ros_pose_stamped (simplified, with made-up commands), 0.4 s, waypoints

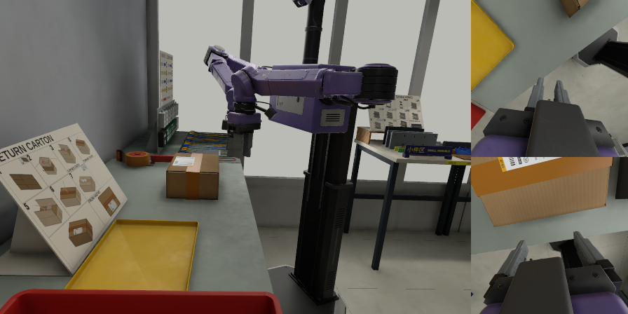R 367 -19 157, 9 -3 -100, -34 -94 -1, 94. L 438 243 214, 0 0 -100, -94 -35 0, 24. Base. Camera 827 1063 438, -39 -88 -25, -92 39 5
right_pose: {position: {x: 0.3669, y: -0.0192, z: 0.1569}, orientation: {x: 0.983, y: -0.175, z: 0.048, w: 0.006}}
right_gripper: {position: 0.0940}
left_pose: {position: {x: 0.4384, y: 0.2429, z: 0.2138}, orientation: {x: 0.820, y: -0.572, z: -0.001, w: 0.001}}
left_gripper: {position: 0.0240}
base: {forward: 0.0000, left: 0.0000, turn_left: 0.000}

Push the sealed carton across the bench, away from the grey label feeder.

right_pose: {position: {x: 0.3681, y: -0.0199, z: 0.1095}, orientation: {x: 0.983, y: -0.174, z: 0.048, w: 0.006}}
left_pose: {position: {x: 0.4383, y: 0.2432, z: 0.2136}, orientation: {x: 0.820, y: -0.572, z: -0.001, w: 0.001}}
base: {forward: 0.0002, left: 0.0000, turn_left: 0.000}
